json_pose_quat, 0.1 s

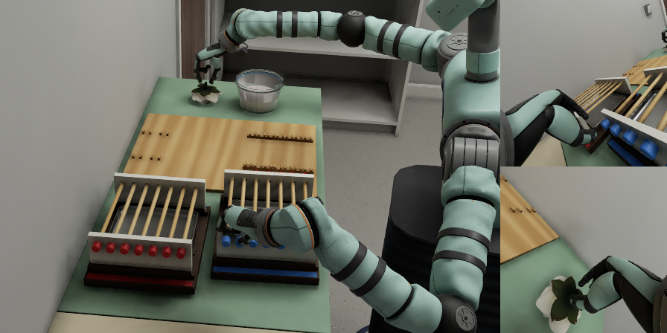R 754 -301 67, 7 2 -100, 98 18 7, 10, tips 12 23 104, 13 55 106, 5 37 62. L 471 432 133, 28 -38 -88, -94 8 -33, 11, tips 12 -23 104, 13 -57 106, 5 -36 62. Base. Camera 241 1346 890, 18 -82 -54, -97 -25 4
{"right": {"position": [0.754, -0.301, 0.067], "rotation": [0.021, 0.640, 0.768, 0.029], "gripper": 0.010, "thumb": [0.012, 0.023, 0.104], "index": [0.013, 0.055, 0.106], "middle": [0.005, 0.037, 0.062]}, "left": {"position": [0.471, 0.432, 0.133], "rotation": [0.017, 0.634, -0.734, 0.242], "gripper": 0.011, "thumb": [0.012, -0.023, 0.104], "index": [0.013, -0.057, 0.106], "middle": [0.005, -0.036, 0.062]}, "base": [0.000, 0.000, 0.000]}

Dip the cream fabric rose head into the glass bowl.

{"right": {"position": [0.754, -0.302, 0.058], "thumb": [0.012, 0.023, 0.105], "index": [0.012, 0.055, 0.105]}, "left": {"index": [0.013, -0.057, 0.105], "middle": [0.005, -0.037, 0.062]}}
